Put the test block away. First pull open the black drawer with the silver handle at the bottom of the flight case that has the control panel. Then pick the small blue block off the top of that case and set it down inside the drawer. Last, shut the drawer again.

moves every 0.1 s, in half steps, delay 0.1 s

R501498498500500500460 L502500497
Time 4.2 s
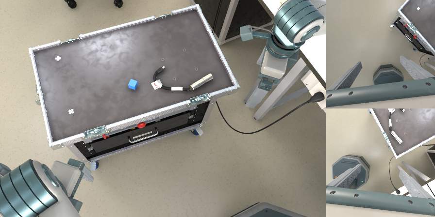C567 R569684348500600500533500594128e638656377 L456674265500600500533500594128e510643209

R489510491502498504460
R473528482504498508460
R452552473507496513460
R438570470511494519461
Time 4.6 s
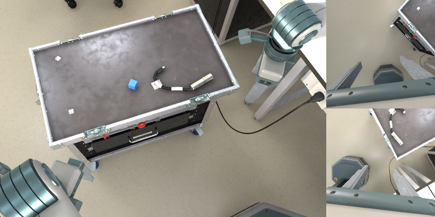C567 R566687347498600501532500595068e637656377 L456675265500600500533500594128e510644210

R427588467514492521500 L504498495
R422602468516490522500 L504498495
R419612471517488523500e467522507
R419618473519488522500e462520506
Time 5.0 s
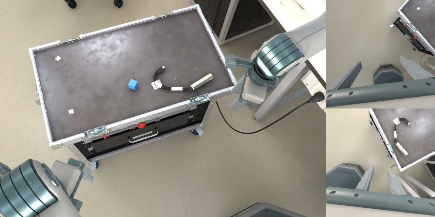C567 R555701342487599509529495596044e634659378 L456674265500600500533500594128e510643209

R421620478519488522500e456520504
R423622482518488519500e446522504
R427622484519488517500
R427624487521488516500
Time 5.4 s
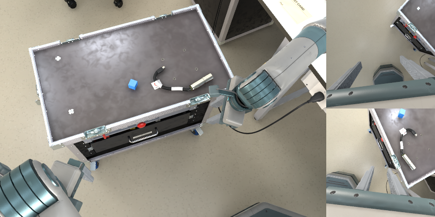C567 R542720339476596518524488596044e626661379 L456674265500600500533500594128e510644210

R429626488522488514500
R432626490523488513500e408538495
R432626493524488511500e402538490
R434628494525488509500e395544485
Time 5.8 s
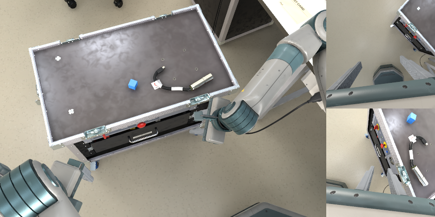C567 R531741338469591527519478596044e614666378 L456674265500600500533500594128e510643209

R435628496527488508500e391552482
R436628498528488506500e387562476
R437628500529488505500e383566465
R439628501528490504500
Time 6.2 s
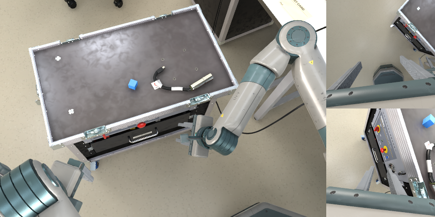C567 R520761338463585538514465593044e596673375 L456674265500600500533500594128e510643209

R440630502529490502500
R441628505530490500500e400610456
R441628505532490497500e405616447
R442630506534490496500e413618443
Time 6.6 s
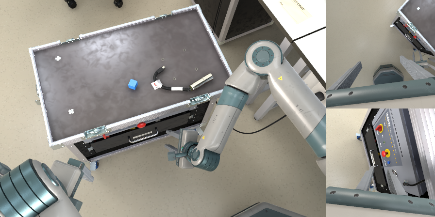C567 R510782338461578548509451587044e579686369 L456674265500600500533500594128e510644210

R444630507535490494500e425632437
R448630508535490494500e431626432
R451630511536490492500e436626423
R453630512539492492500e448636417
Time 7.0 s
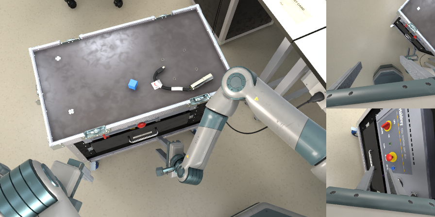C567 R501803339461570560503436577044e566705359 L456674265500600500533500594128e510643209

R456628514539492489500
R461626515539492489500
R467616517537492488500e477626409
R475608516534494488500e487622409
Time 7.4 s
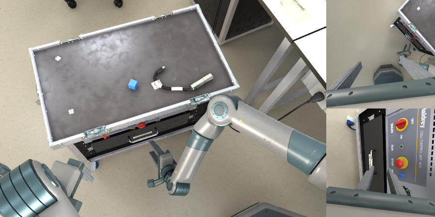C567 R494824341462558572496421562044e558725346 L456674265500600500533500594128e510643209

R483594519531496489500
R491584521527496491500e504598425
R499570522526496492500e514588435
R507558523522496491500
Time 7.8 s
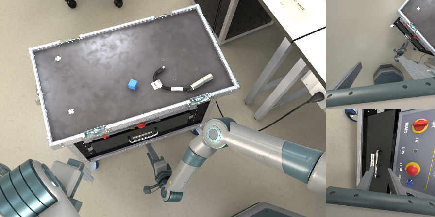C567 R491840344463548580489413548044e556743332 L456674265500600500533500594128e510643209

R508540519516496495500
R505522514510498497500
hold
hold
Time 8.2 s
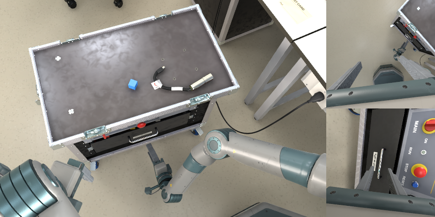C567 R492847347463542583486409540044e559752325 L456674265500600500533500594128e510643209

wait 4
R503496500
hold
hold
R500496500
hold
R500496500
hold
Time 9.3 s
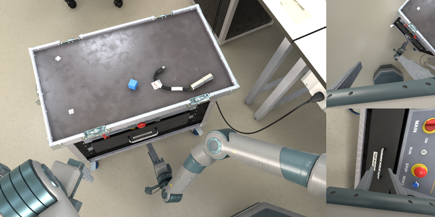C567 R492847347463542583486409540044e559753325 L456674265500600500533500594128e510643209

R499498504
R491508521
R484518541
R477528556
R474530563501502498500
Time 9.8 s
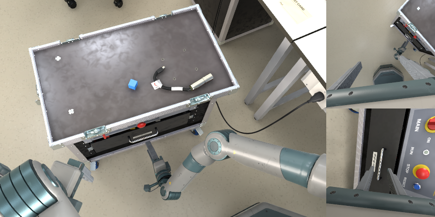C567 R491849351464542583486409539044e559753325 L456674265500600500533500594128e510643209

R474528561
R477526553500500500500
R482520544
R486514535
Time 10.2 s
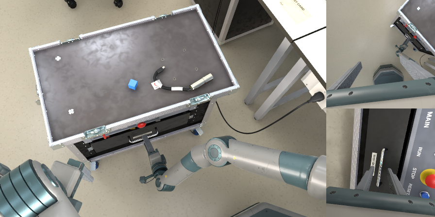C567 R486854361465541584486409539044e560758320 L456674265500600500533500594128e510643209

R491508521
hold
hold
hold
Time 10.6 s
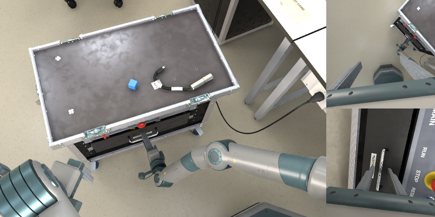C567 R485855364464542584486409539044e561760318 L456674265500600500533500594128e510643209

hold
R500498500500500500460
R500498500500500500460
R501498498500500500461
hold
